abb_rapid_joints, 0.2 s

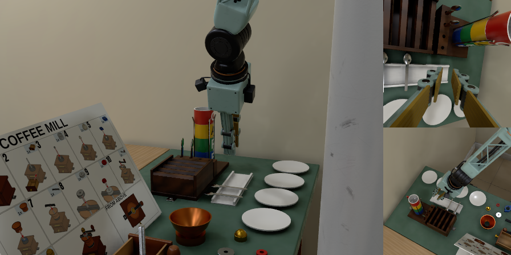R joints -21 44 100 -51 15 -6, 935 275 117, 48 -3 -88, 84 -26 47, 23. Torso joints 162. Base. Camera -204 278 454, 96 9 -25, 9 -100 -1
MoveAbsJ [-21.0,43.9,100.2,-51.4,14.9,-5.6], vmax, fine, tool0;
g_MoveTo 23.0;
Set_torso [162.1];
Set_base [0.0,0.0,0.0];

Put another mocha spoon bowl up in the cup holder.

MoveAbsJ [-24.2,45.7,95.6,-46.2,28.1,-11.2], vmax, fine, tool0;
